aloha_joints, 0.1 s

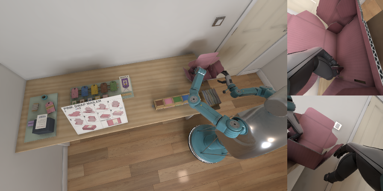R joints 54 33 -78 121 -37 -87 99, 559 -109 48, 75 8 -65, 65 -27 71, 70, tips 15 5 124, 21 88 126, 4 92 125. L joints 81 23 -67 71 56 -54 -19, 698 105 25, 33 19 -92, -54 84 -2, 0, tips 10 -37 123, 21 -48 124, 4 -50 124. Torso joints 209. Base. Camera 136 857 1151, 38 -15 -91, -32 -95 2
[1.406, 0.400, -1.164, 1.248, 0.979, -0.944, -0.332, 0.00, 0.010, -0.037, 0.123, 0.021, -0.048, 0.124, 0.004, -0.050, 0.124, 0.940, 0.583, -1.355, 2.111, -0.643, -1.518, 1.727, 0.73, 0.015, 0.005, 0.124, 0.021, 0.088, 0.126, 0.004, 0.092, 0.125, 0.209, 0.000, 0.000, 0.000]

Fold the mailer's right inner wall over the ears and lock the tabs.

[1.393, 0.388, -1.172, 1.215, 0.995, -0.935, -0.356, 0.00, 0.019, -0.066, 0.110, 0.019, -0.029, 0.114, 0.005, -0.044, 0.120, 0.953, 0.481, -1.327, 2.069, -0.660, -1.541, 1.768, 0.50, 0.015, 0.018, 0.124, 0.021, 0.077, 0.126, 0.004, 0.080, 0.125, 0.208, 0.000, 0.000, 0.000]
